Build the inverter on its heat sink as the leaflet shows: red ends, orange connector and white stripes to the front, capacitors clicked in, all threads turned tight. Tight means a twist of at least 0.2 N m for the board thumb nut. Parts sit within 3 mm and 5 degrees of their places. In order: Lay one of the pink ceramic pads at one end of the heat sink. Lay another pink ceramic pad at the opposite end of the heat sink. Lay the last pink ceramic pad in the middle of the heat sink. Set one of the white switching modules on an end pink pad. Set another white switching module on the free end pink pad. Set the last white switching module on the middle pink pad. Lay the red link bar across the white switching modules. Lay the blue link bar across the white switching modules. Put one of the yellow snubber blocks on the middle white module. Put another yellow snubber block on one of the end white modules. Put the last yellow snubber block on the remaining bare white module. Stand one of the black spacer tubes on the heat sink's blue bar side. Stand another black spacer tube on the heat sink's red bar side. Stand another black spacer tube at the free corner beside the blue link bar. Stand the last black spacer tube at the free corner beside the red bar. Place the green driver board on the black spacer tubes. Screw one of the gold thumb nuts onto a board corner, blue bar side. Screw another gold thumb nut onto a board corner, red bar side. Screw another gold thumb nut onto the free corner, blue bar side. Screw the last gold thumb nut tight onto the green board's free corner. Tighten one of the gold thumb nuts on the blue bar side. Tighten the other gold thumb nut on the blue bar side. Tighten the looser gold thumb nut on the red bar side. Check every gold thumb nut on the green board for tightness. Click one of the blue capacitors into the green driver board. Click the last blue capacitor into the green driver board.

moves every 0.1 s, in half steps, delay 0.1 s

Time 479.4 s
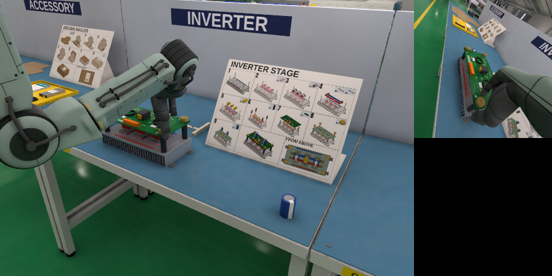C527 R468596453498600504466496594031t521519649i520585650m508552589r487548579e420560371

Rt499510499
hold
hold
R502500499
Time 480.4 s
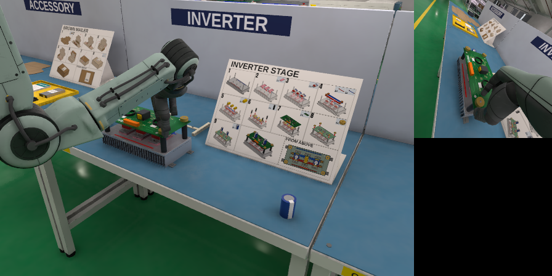C527 R468596453498600504466496594021t520528648i520584650m508552589r487548579e420560371

Ri500495500
Rt500503500i501495500
Rt500503500i500495500
Rt500504500i500495500
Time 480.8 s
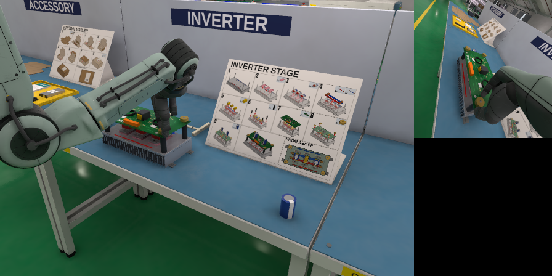C527 R468596454498600504466496594015t519532648i521578650m508553589r487548579e420560371

Rt500504500i500495500
Rt500504500i500499500
R502502499t500504500
Rt500503499i501493498
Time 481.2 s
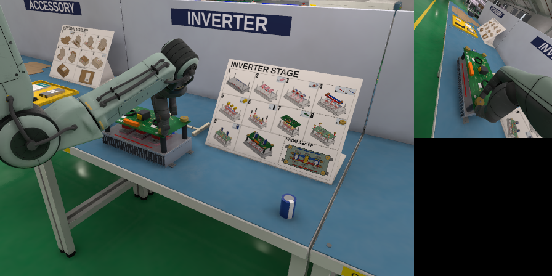C527 R468596454498600504466496594010t519535649i521576651m508553589r487548579e420560371

Rt501510497i503485496m500500497r500500497
R500500500t502517495i504478493m500500496r500500496
Rt502518494i504478492m500500496
Ri503478492m500500496r500500497
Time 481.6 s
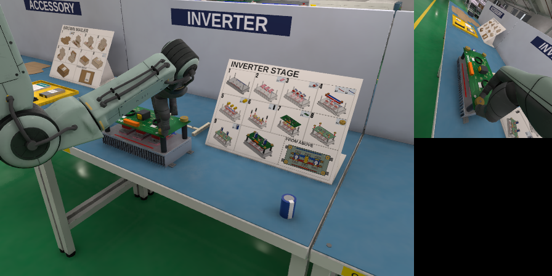C527 R468596454498600504466496594008t520537648i522574650m508553586r487548576e420560371

Rm500500496r500500497
Rm500500496r500500497
Rt502518495m500500496r500501497
R499500498500508500500t503529490i505468487m500500496r500501497
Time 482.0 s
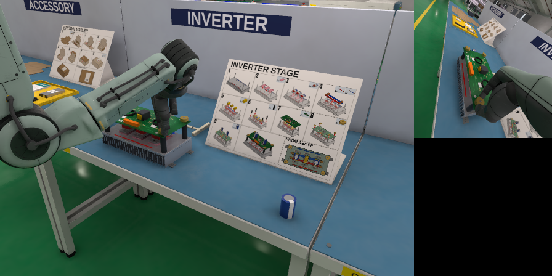C527 R468596454498600504466496594007t520537648i521574650m508553581r487549573e420560371

R499500498500524500500t505539483i508459479m500500497r500501497
R496502497500536500500t505540482m500501497r500501497
R496502497499538498500t506541482i506458478r500501498
R499500498499530498500t509540482r500502498
